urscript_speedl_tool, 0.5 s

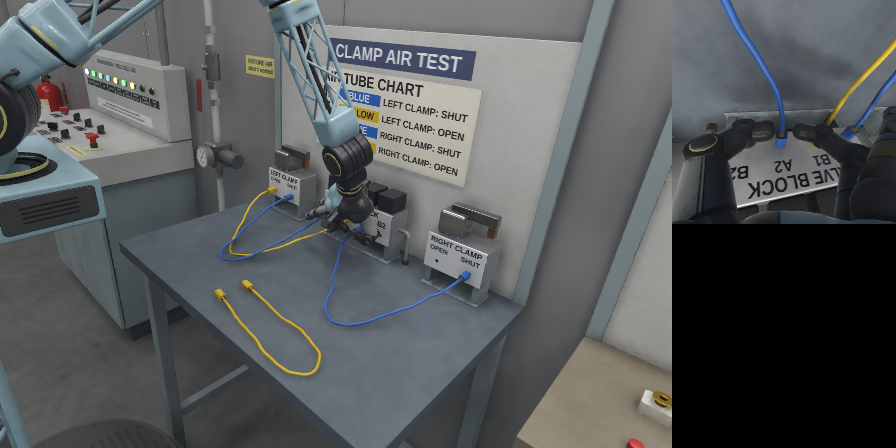R 67 506 1004, 11 89 44, -77 -20 60, 20, tips 0 -23 158, 30 124 157, 0 21 160, -30 125 157. Camera 577, 2 43 90, 100 -5 0

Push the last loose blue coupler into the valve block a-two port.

speedl(in_tool([0.000, 0.000, 0.000, 0.00, 0.00, 0.00]), a=5)
rq_move(245)
set_thumb([0.000, 0.009, 0.000])
set_index([0.000, 0.000, 0.000])
set_middle([0.000, -0.017, 0.001])
set_ring([0.000, 0.000, 0.000])
